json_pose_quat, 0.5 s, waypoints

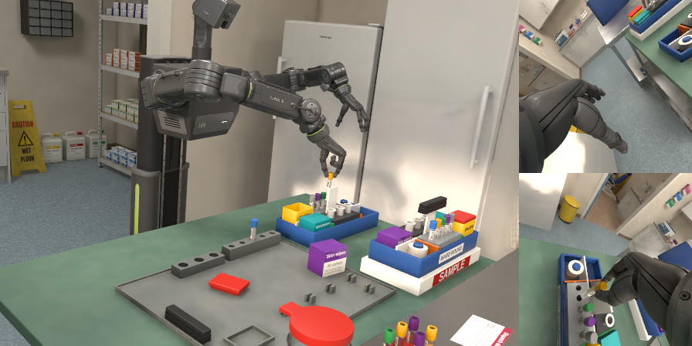R 591 -32 156, 0 0 -100, 77 64 0, 4, tips 13 27 104, 13 51 105, 6 38 52, -8 35 47, -18 35 42. L 456 359 229, 0 0 -100, -100 0 0, 81, tips 13 10 103, 18 -89 104, 3 -90 105, -11 -90 102, -24 -88 86. Base. Camera 1240 -1399 552, -53 81 -27, 82 57 9
{"right": {"position": [0.591, -0.032, 0.156], "rotation": [0.002, 0.426, 0.905, 0.001], "gripper": 0.004, "thumb": [0.013, 0.027, 0.104], "index": [0.013, 0.051, 0.105], "middle": [0.006, 0.038, 0.052], "ring": [-0.008, 0.035, 0.047], "little": [-0.018, 0.035, 0.042]}, "left": {"position": [0.456, 0.359, 0.229], "rotation": [0.001, 0.707, -0.707, 0.000], "gripper": 0.081, "thumb": [0.013, 0.010, 0.103], "index": [0.018, -0.089, 0.104], "middle": [0.003, -0.090, 0.105], "ring": [-0.011, -0.090, 0.102], "little": [-0.024, -0.088, 0.086]}, "base": [0.000, 0.000, 0.000]}

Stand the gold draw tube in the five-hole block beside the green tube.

{"right": {"position": [0.590, -0.032, 0.143], "rotation": [0.003, 0.425, 0.905, 0.001], "gripper": 0.000, "thumb": [0.015, 0.039, 0.100], "index": [0.015, 0.040, 0.102], "ring": [-0.009, 0.036, 0.046], "little": [-0.018, 0.035, 0.043]}}
